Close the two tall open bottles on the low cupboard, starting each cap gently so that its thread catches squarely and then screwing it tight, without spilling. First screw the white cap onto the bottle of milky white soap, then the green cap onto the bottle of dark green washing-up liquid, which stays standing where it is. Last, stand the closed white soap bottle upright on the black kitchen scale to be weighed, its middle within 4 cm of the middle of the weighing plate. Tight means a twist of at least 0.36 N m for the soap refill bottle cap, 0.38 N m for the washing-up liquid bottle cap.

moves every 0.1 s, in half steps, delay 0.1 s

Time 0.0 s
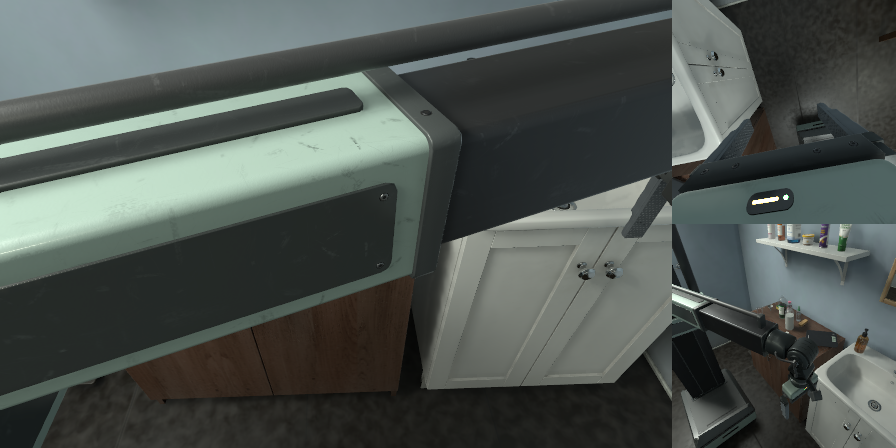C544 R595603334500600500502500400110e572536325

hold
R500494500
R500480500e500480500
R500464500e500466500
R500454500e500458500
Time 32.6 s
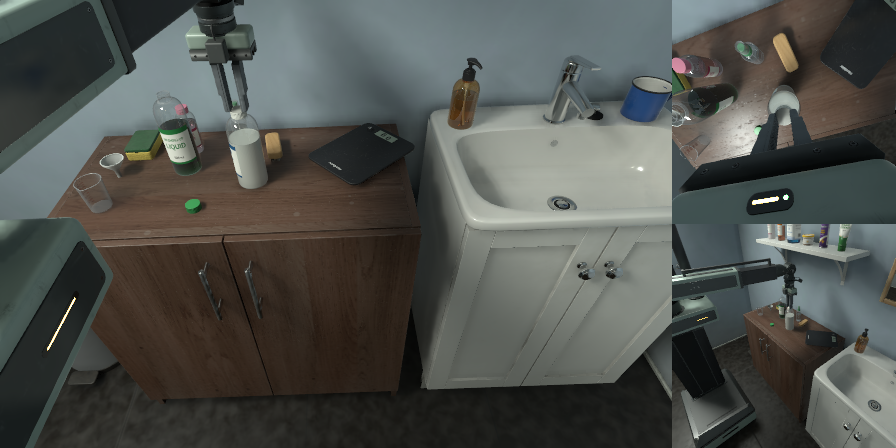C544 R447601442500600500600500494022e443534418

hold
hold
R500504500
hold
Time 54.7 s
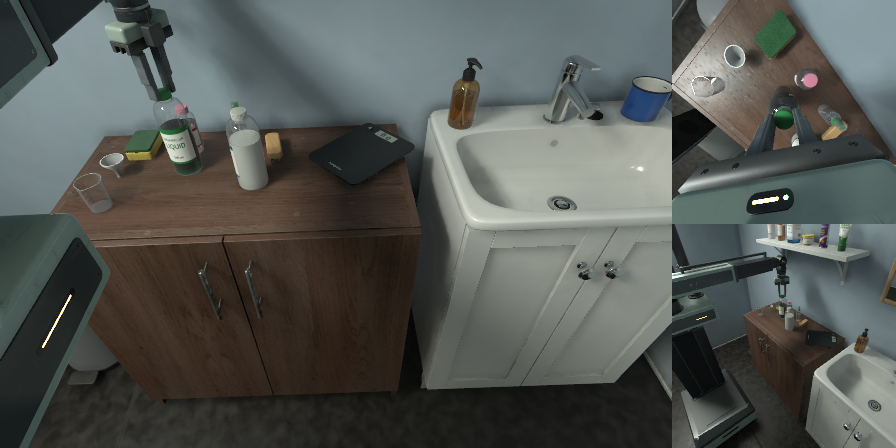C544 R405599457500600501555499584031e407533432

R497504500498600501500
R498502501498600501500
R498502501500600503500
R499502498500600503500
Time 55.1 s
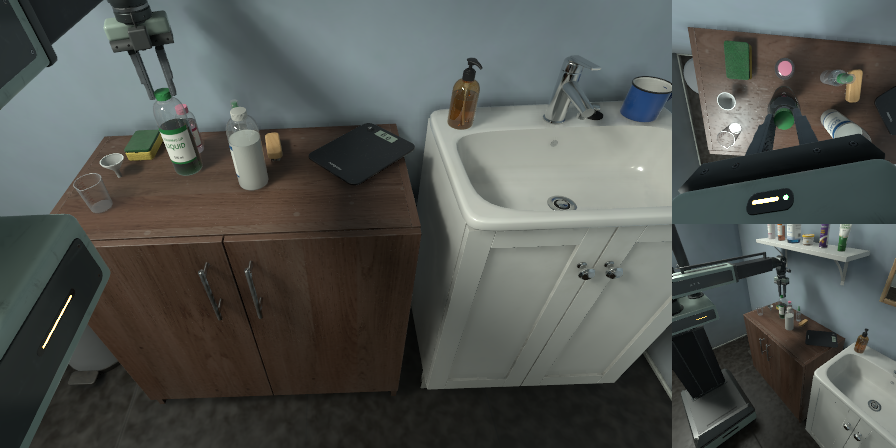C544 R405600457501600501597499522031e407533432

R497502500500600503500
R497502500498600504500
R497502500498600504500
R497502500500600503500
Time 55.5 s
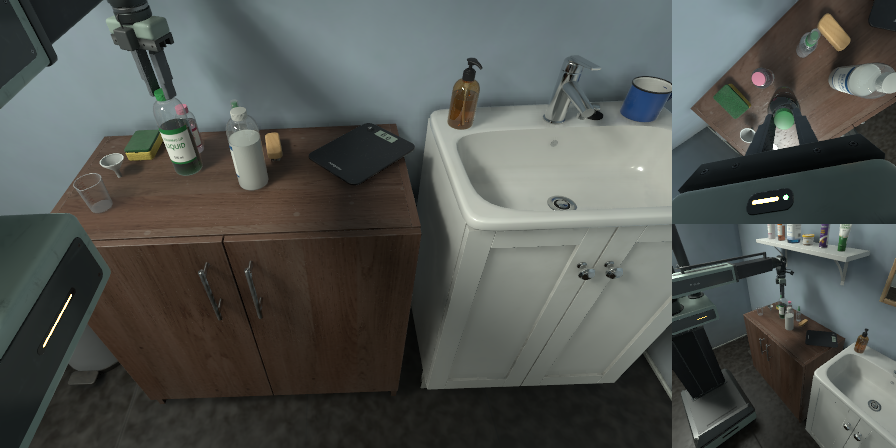C544 R405600457501600501581500441031e407533432

R497502500500600503500
R498502501500598503500
R498502501500588503500
R497500500500574503500
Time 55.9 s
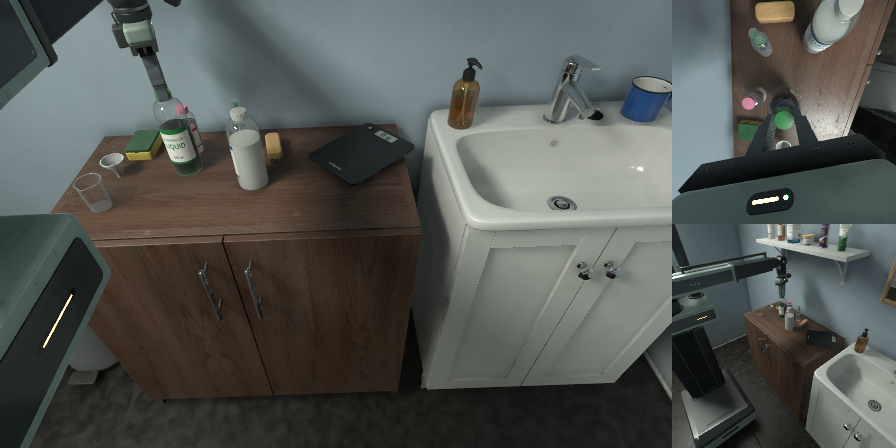C544 R405600457501600500520500402031e407533432

R497500500501544502500
hold
hold
hold
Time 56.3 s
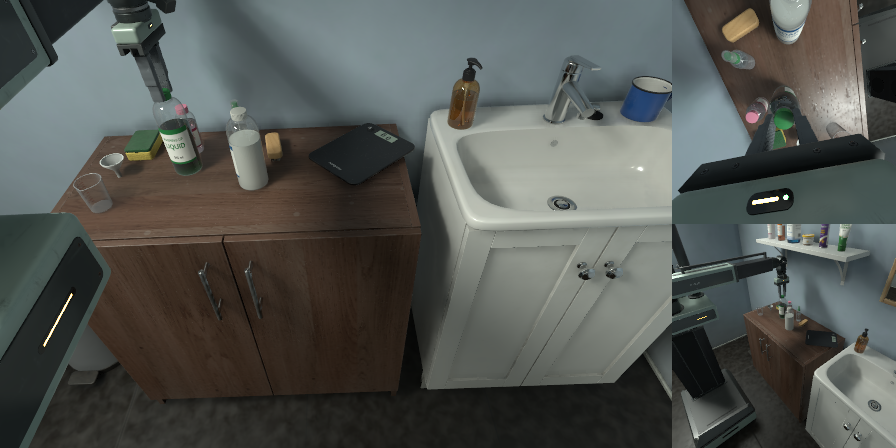C544 R405600457501600500493500400031e407533432

hold
R498502501
hold
hold
hold
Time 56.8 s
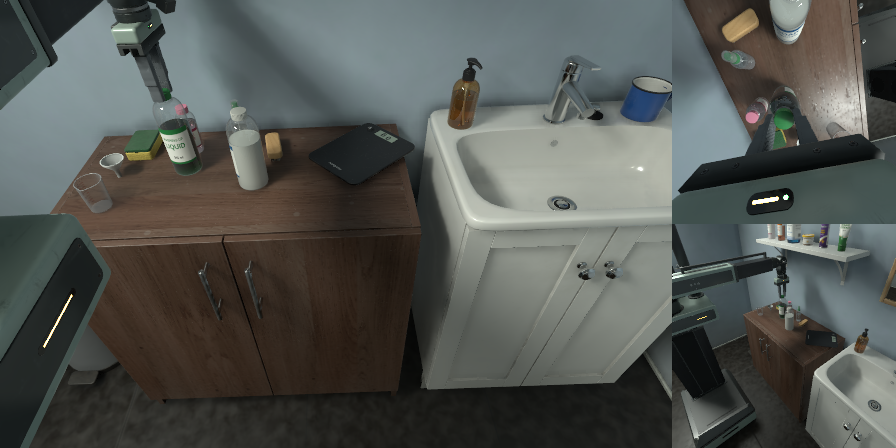C544 R405600457501600500493500400031e407533432

R498502501501530502500
R498502501500560503500
R498502501500578503500
R498502501501590502500
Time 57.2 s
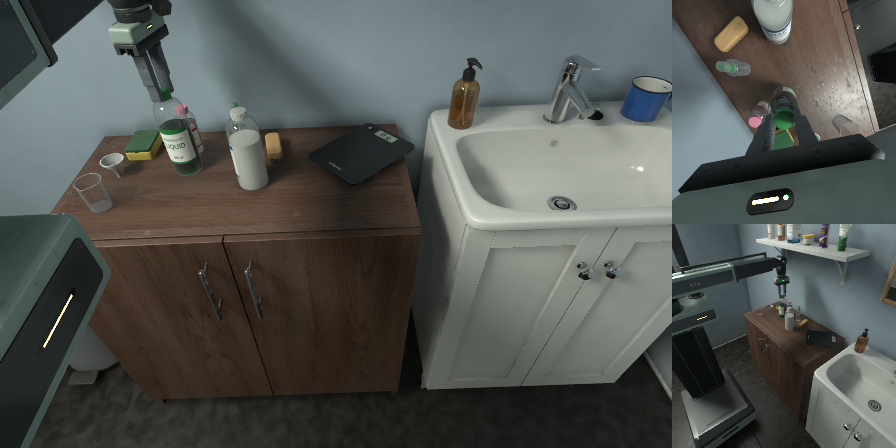C544 R405600457501600500471500404031e407533432

R498502501501596502500
R498502501501596502500
R498502501501586502500
R498502501501570502510
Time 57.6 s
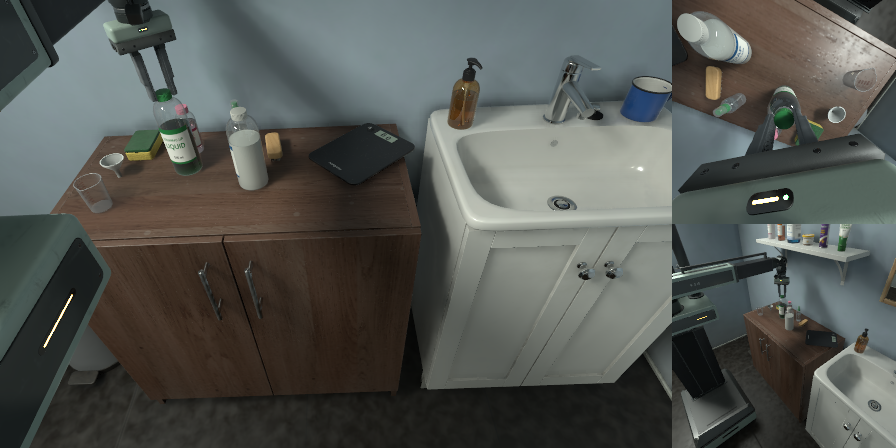C544 R405600457500600500416500446031e407533432

R498500501501540502500
hold
R498500501500502500500
hold
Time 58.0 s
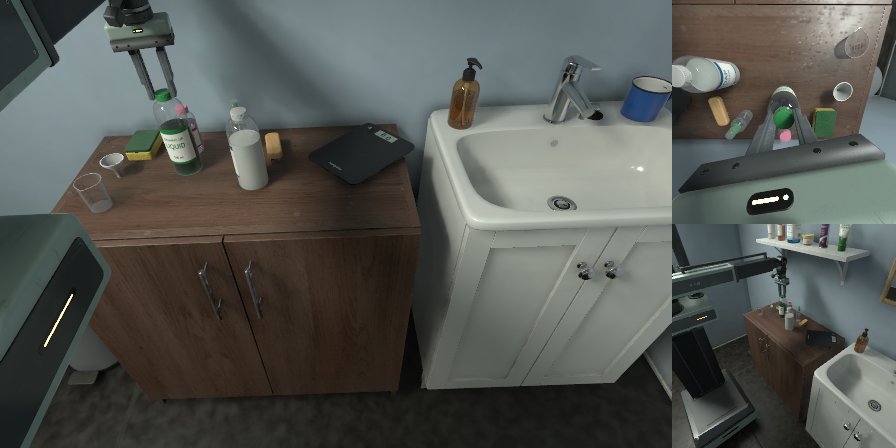C544 R405600457500600500403500475031e407533432

hold
hold
R500500500
hold
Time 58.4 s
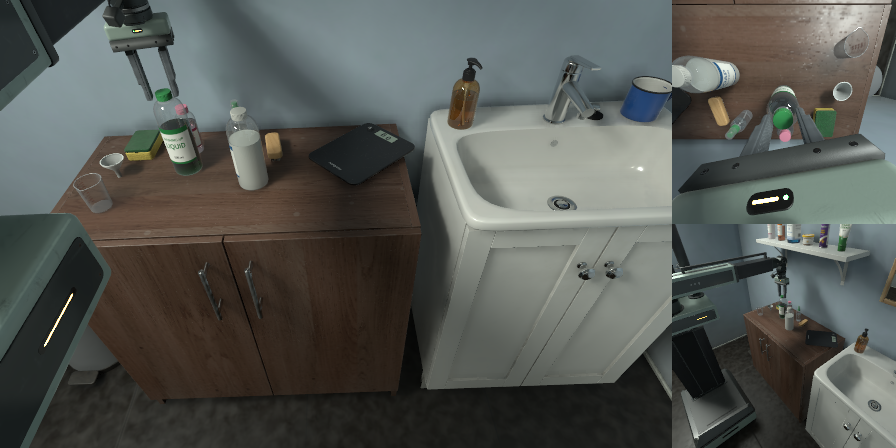C544 R405600457500600500403500476041e407533432

hold
R500496500
R500486500e502486499
R500476500e502478499
R500478500e502478499
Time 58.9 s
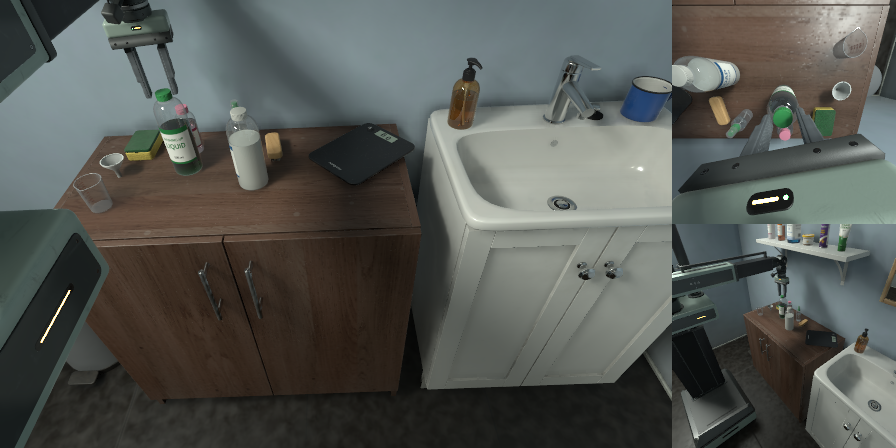C544 R405598457500600500403500476041e407532432

hold
R500498500
hold
hold
R502500499500470500480
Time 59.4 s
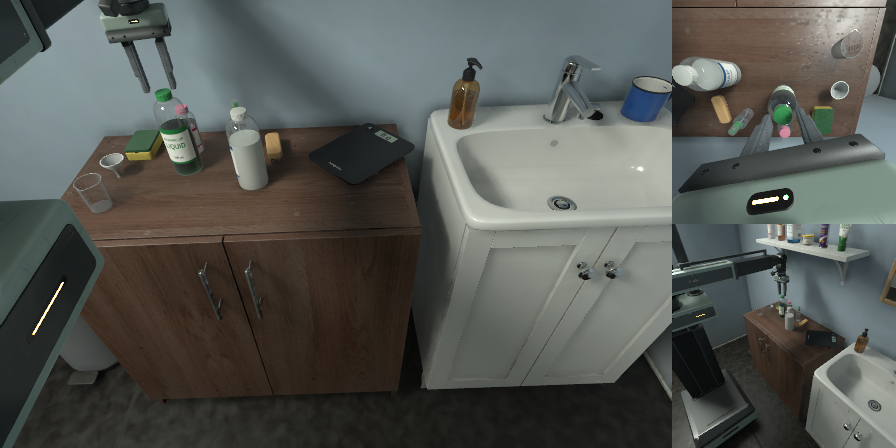C544 R405596457500600500403500476041e407529432

R502500499500438500500
R500500500500412500500
R500500500500394500500
R500500500500388500500
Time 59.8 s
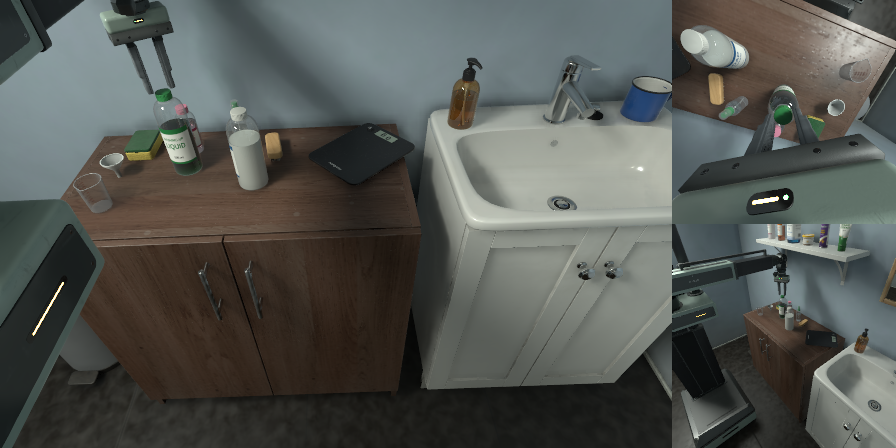C544 R405596457500600500421500438021e407529432

R500500500500388500500
R500500500500388500500
R500500500500388500500
R502500499500386500500
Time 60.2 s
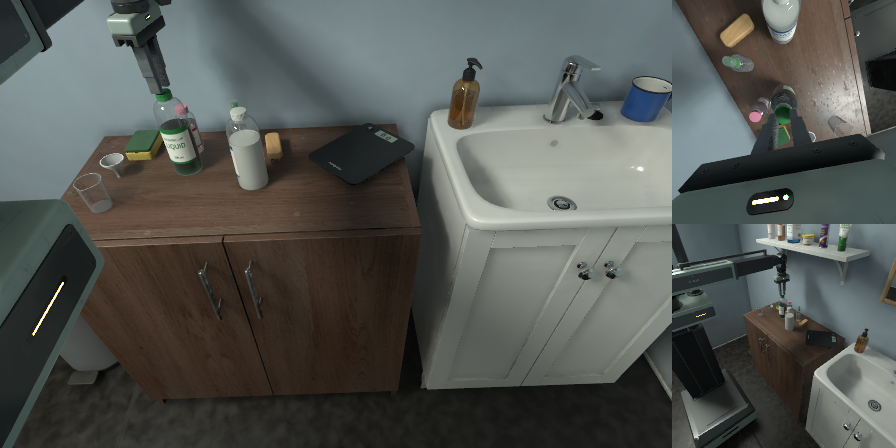C544 R405596457500600500496500400021e407529432

R503500500502386499500
R501500502502388499500
R500500500499388498500
R500500500499386498500
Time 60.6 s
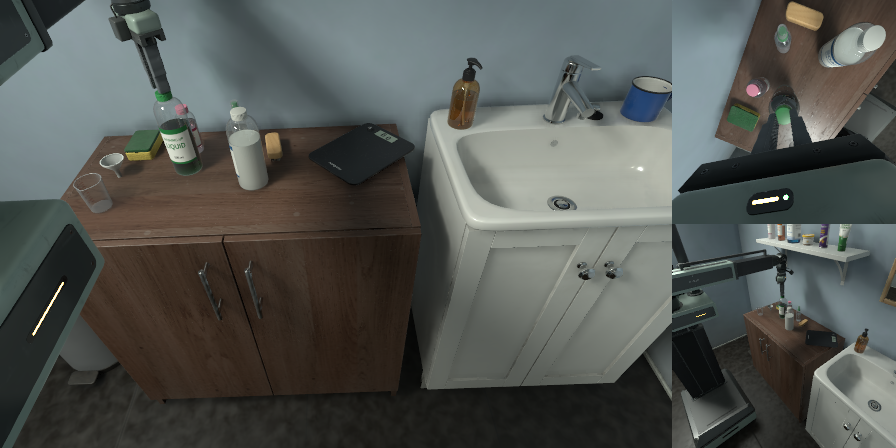C544 R405596457500600501573501432021e407529432

R500500500500386500500
R500500500500386500500
R500500500500386500500
R500500500500388500500
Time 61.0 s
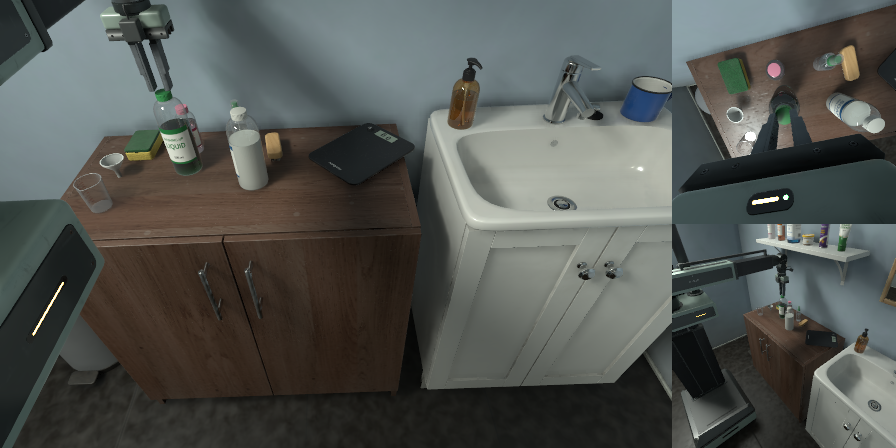C544 R405596457500600500599500513021e407529432

R502500499502392499500
R500500500502414499500
R500500500499444498500
R500500500499472498500
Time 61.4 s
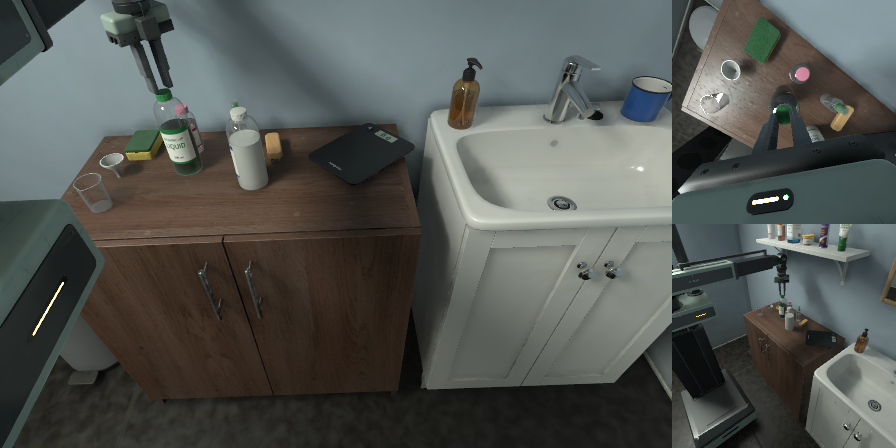C544 R405596457500600500562500579021e407529432

hold
hold
hold
hold
R500502500
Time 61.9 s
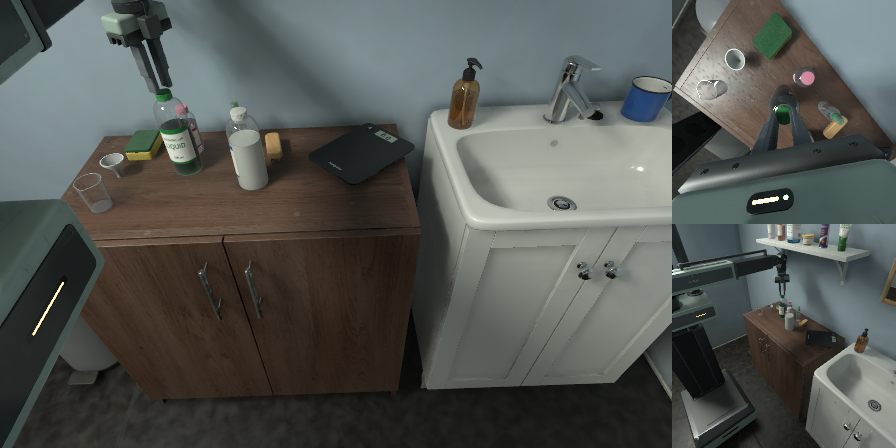C544 R405596457500600500552500586021e407529432

R500506500
R500508500
R500508500
R500506500
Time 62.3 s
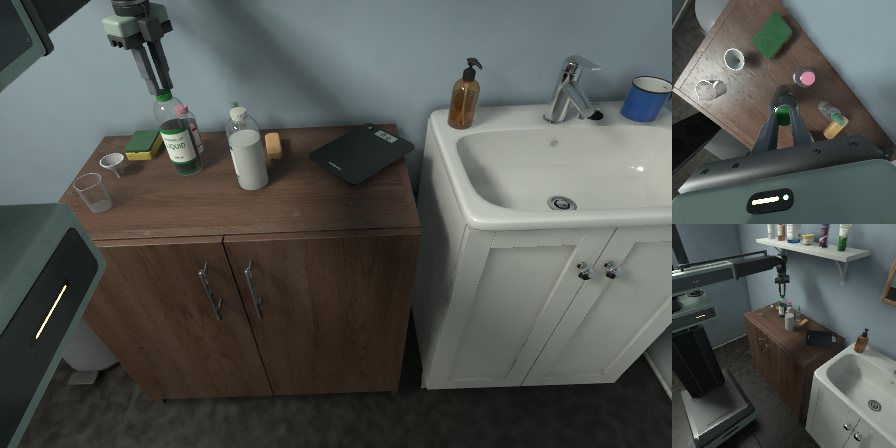C544 R405597457500600500552500586021e407530432

R500500500
hold
hold
hold
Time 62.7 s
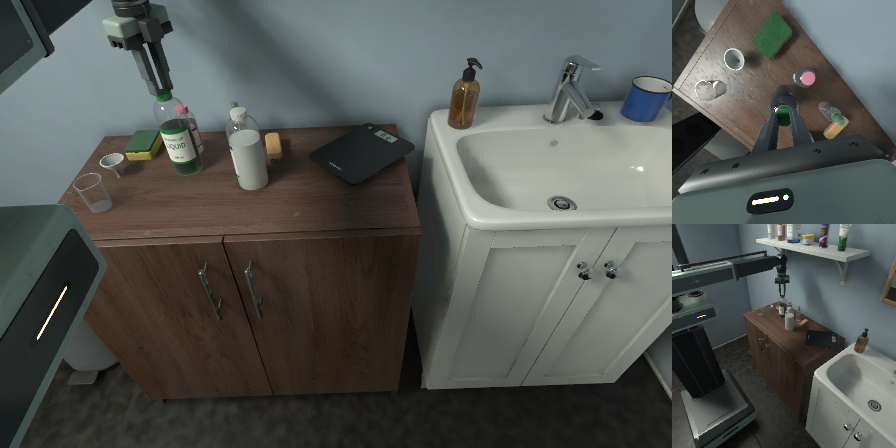C544 R405597457500600500552500586021e407530432

hold
hold
R500502500
R500504500
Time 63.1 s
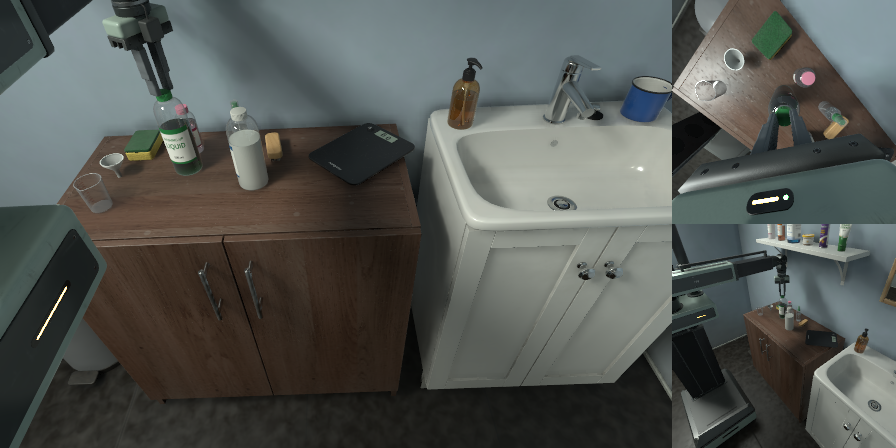C544 R405597457500600500552500586021e407530432

hold
hold
R500504500500504500500
R500504500498530501500
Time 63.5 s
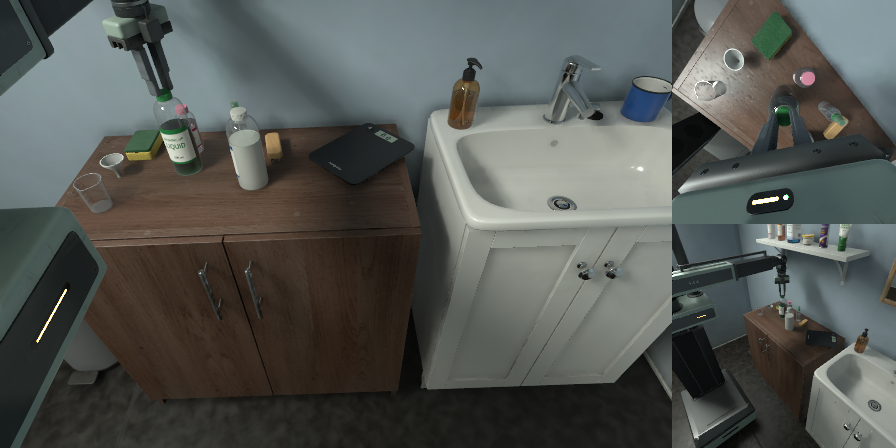C544 R405597457500600501552499585021e407531432

R500504500498558501500
R500504500498580501500
R500504500498594501500
R500504500498598501500
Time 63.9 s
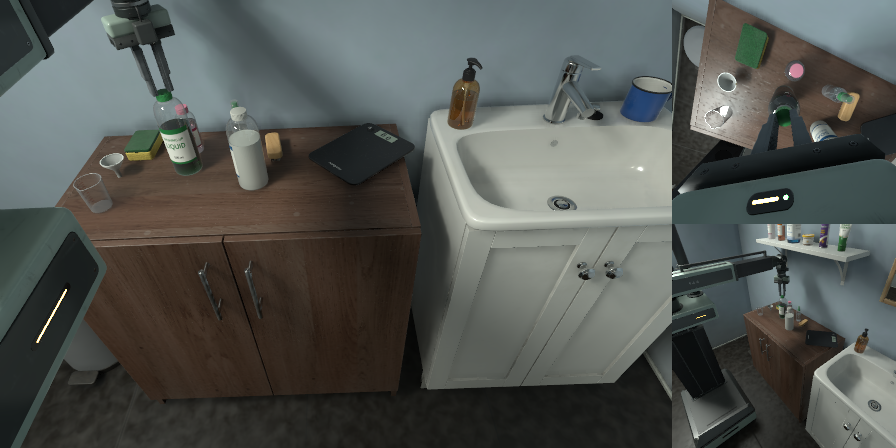C544 R405598457500600501585500552021e407531432

R500504500498600501500
R500504500498600501500
R500504500498600501500
R500504500498600501500
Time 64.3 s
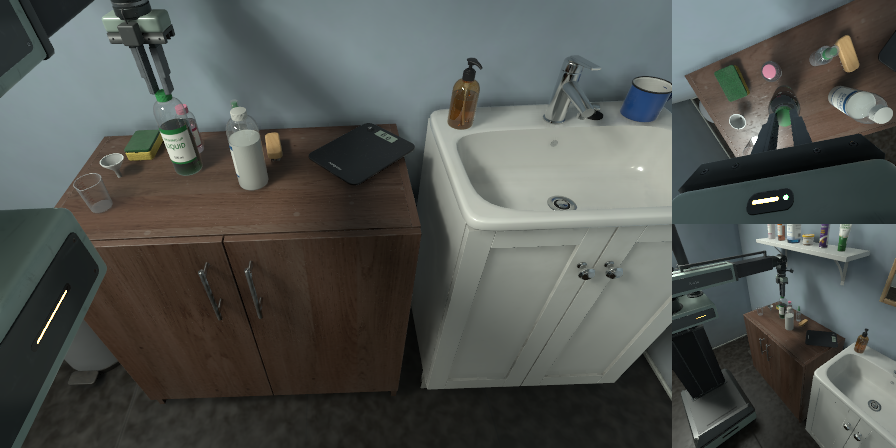C544 R405598457500600501598500479021e407531432

R500502500498600501500
R500502500498600501500
R500502500500600500500
R500502500500598500500
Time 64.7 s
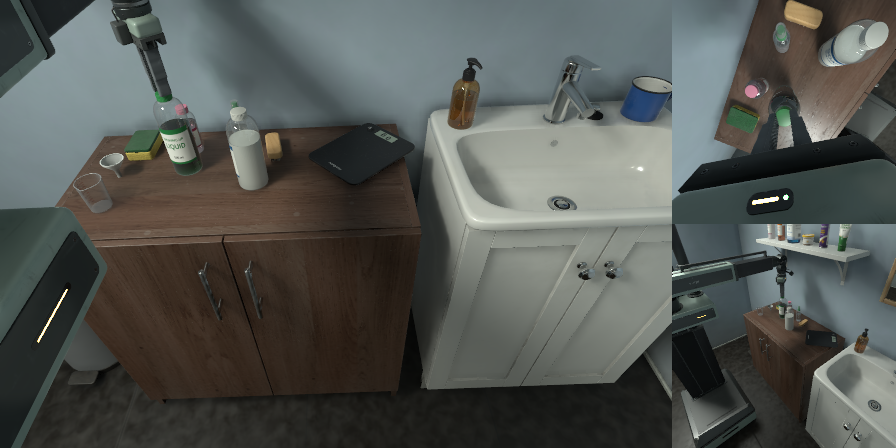C544 R405598457500600500557500418021e407531432

R500502500498596501500
R500502500498588501500
R498502501500572500500
R497502502500542500500
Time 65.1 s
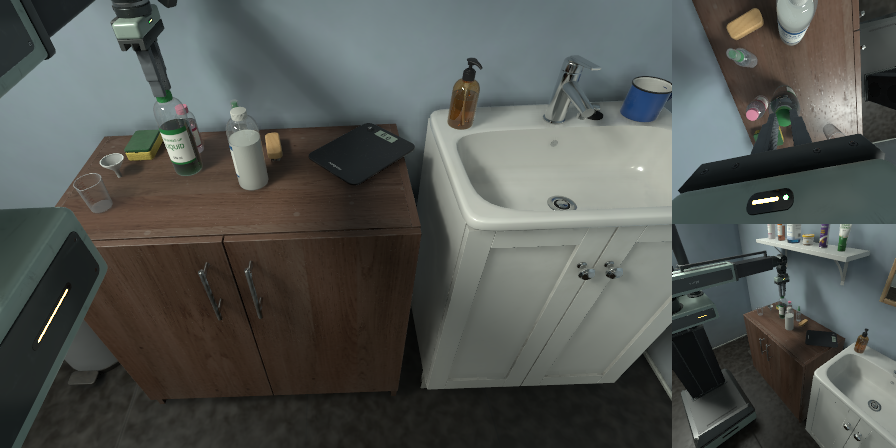C544 R405598457500600500493500400021e407531432

R500502503500516500500
hold
hold
hold
R500504503
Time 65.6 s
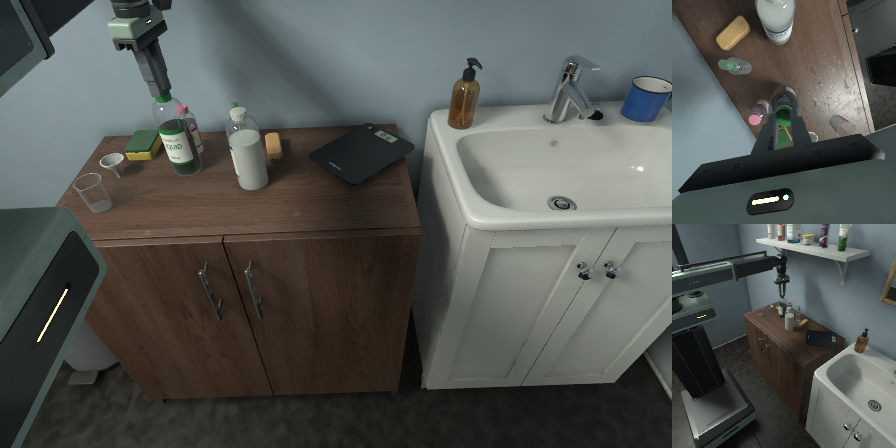C544 R405598457500600500480500402022e407531432

hold
R501506504
hold
hold
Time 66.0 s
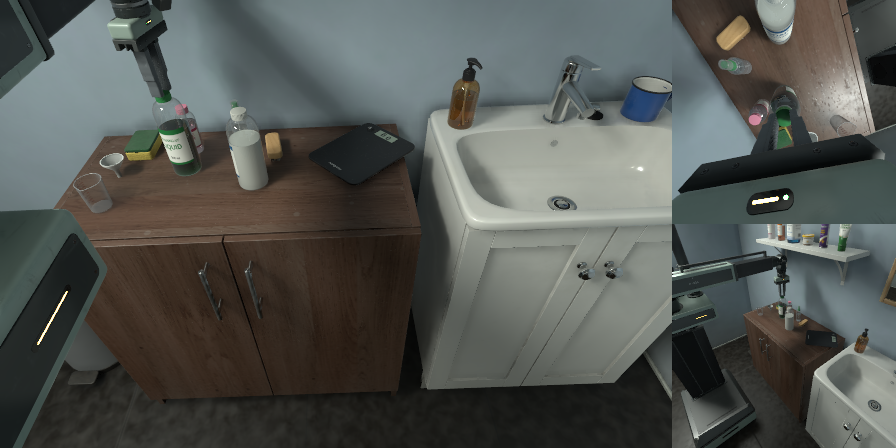C544 R405598457500600500480500402022e407531433

hold
R501506504500514500500
R501506504500528500500
R501504504500534500500
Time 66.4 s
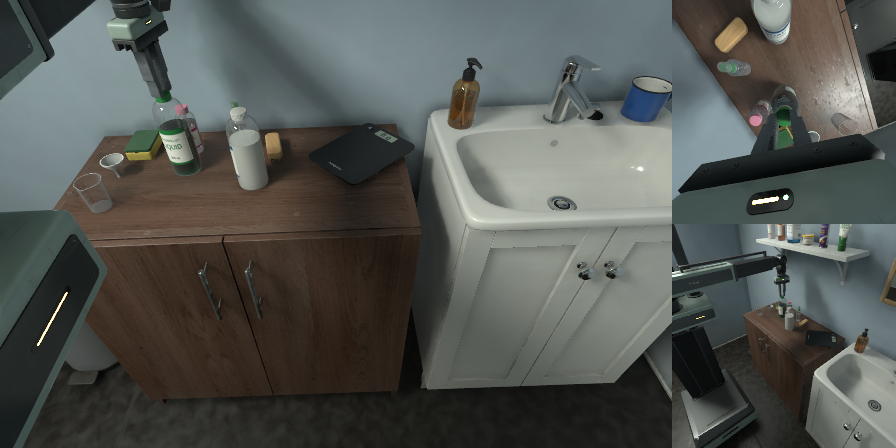C544 R405598457500600500474500403022e407531433

R499504506500498500500
hold
hold
hold
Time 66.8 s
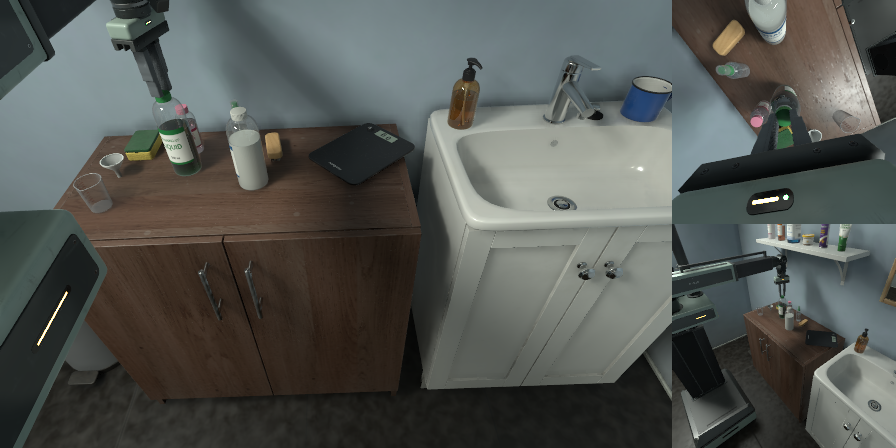C544 R405598457500600500472500404021e407531432

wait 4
R501504504500502500500
R501504504500524500500
R501504504500542500500
R499506506500532500500
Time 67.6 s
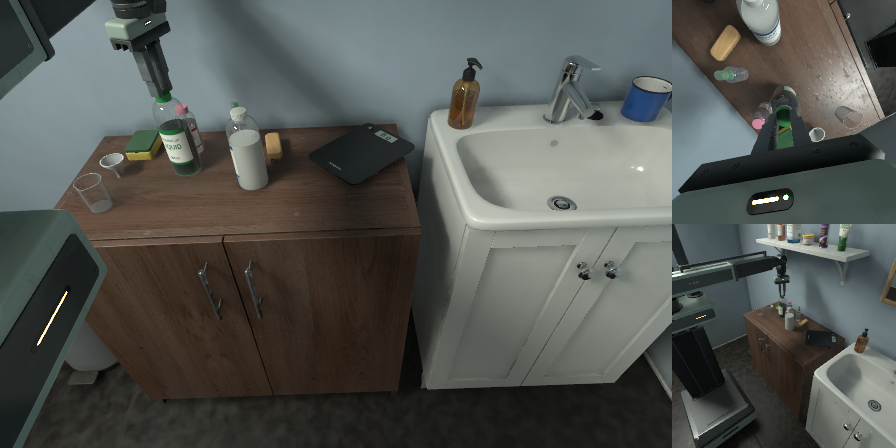C544 R405598457500600500461500408021e407531432

R499506506500514500500
R499504506500500500500
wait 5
R501504504
hold
R501504504500506500500
R501504504500528500500
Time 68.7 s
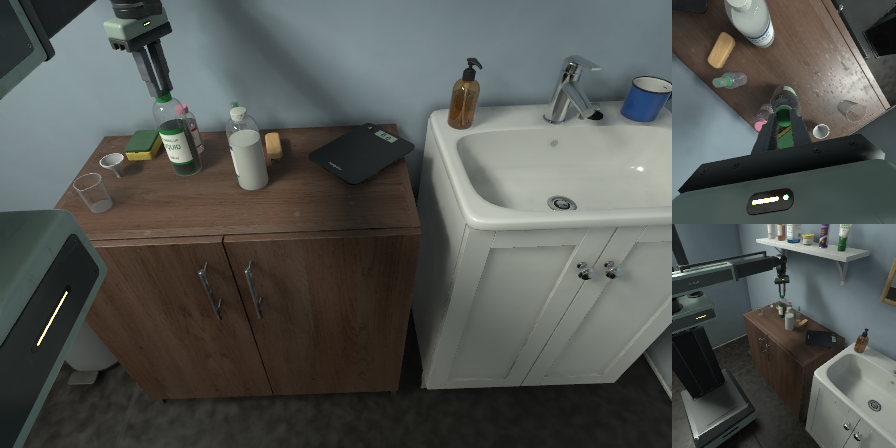C544 R405598457500600501455500411021e407531432

R501504504498546501500
R499504506498534501500
R499504506499514498500
hold
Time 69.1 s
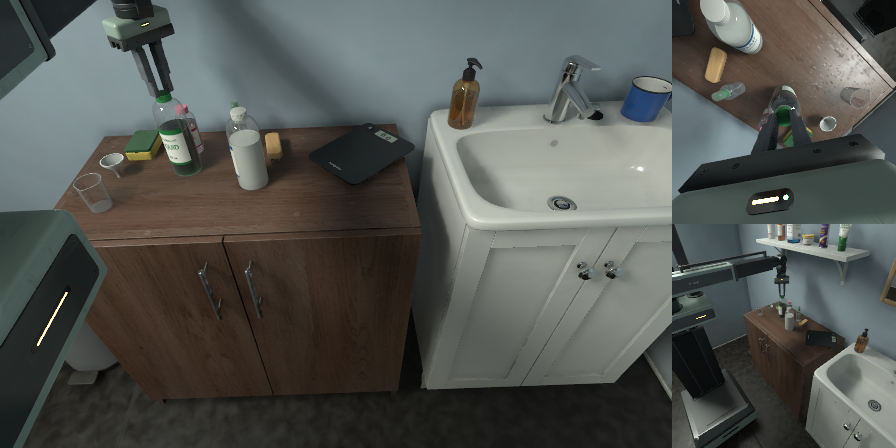C544 R405598456499600500437500422021e408531432

R499504506500504500500
hold
hold
R499496506e500492500
R499486506e500482500
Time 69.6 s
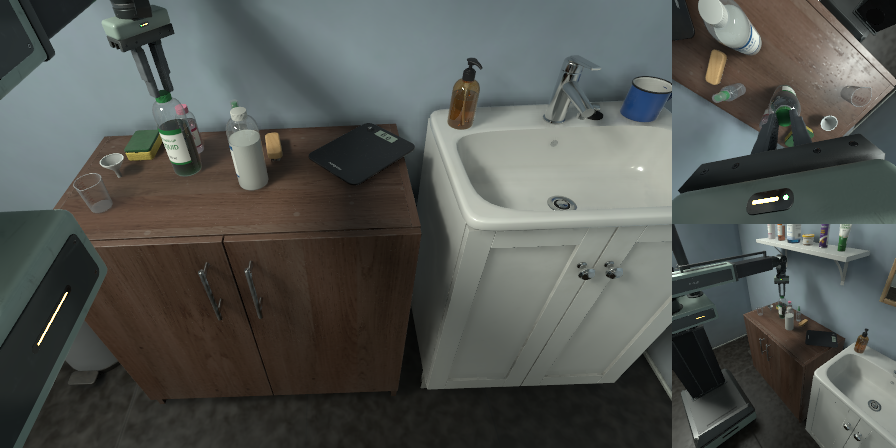C544 R405598456500600500436500423021e407531432

R501480504e501480502
hold
hold
R500500500
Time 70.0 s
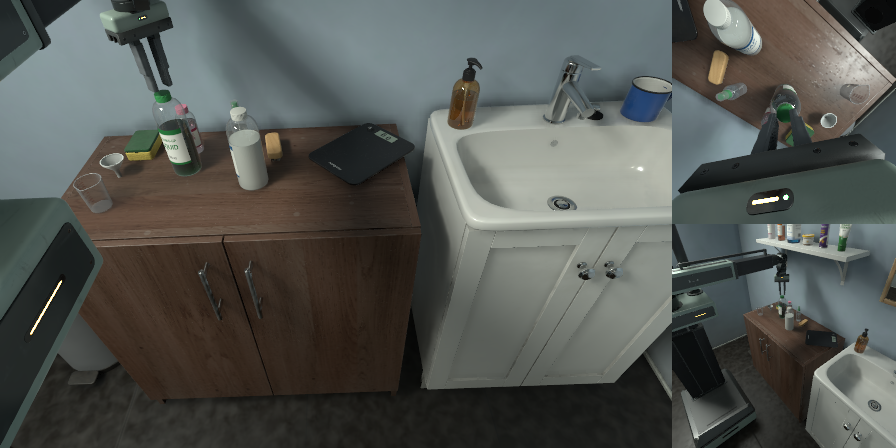C544 R405595457500600500435500424021e407528432

hold
hold
R518500494500500500530
R539498485
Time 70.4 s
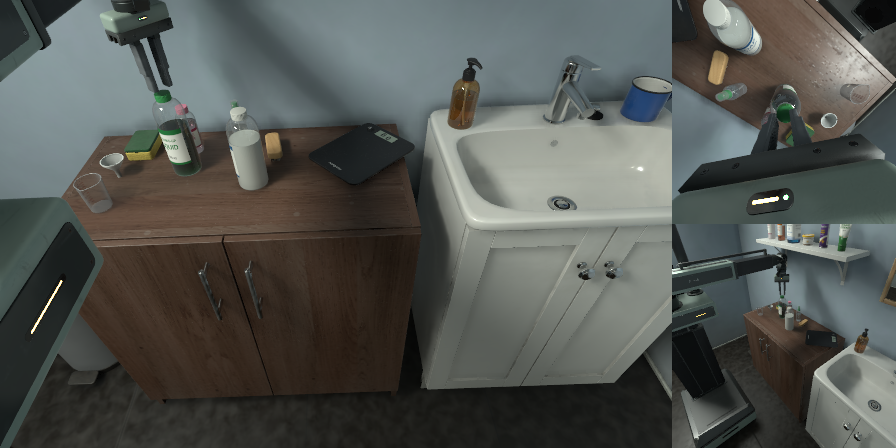C544 R406595457500600500435500424021e407528432

R572498473
R602500462497500500500
R616500457
R614500458
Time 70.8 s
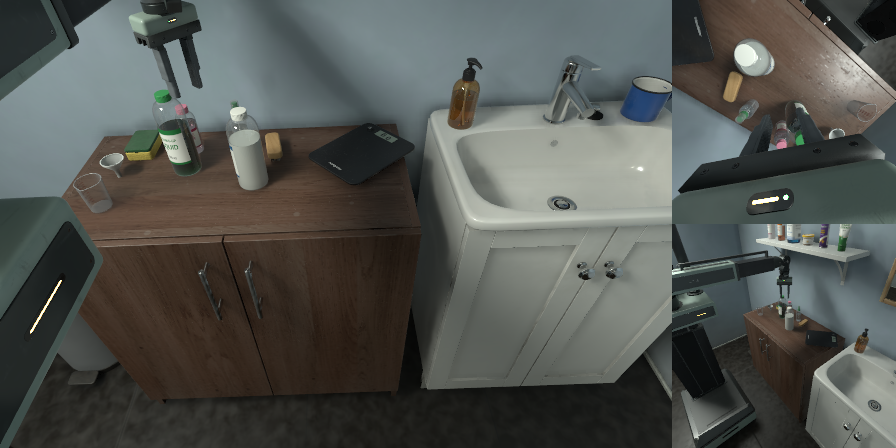C544 R424595450500600499435499424052e421528427

R601500464
R584500471
R557500479
R533500487
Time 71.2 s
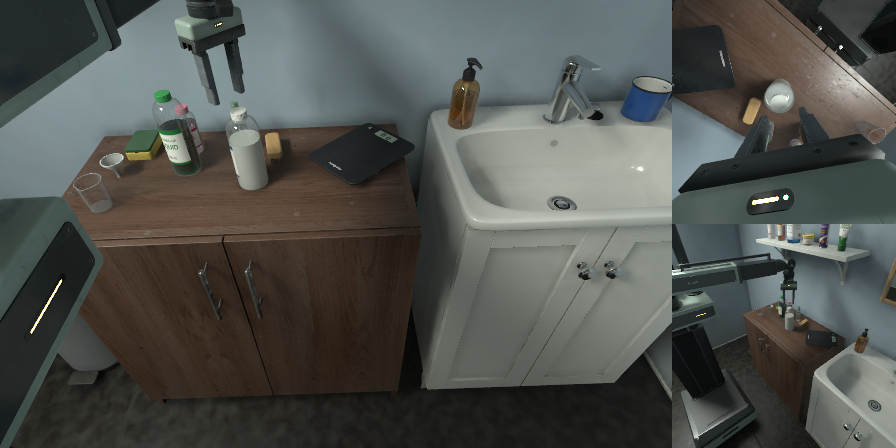C544 R444595443499600499435499424051e440528419

R515500496
R504500499
hold
hold
hold
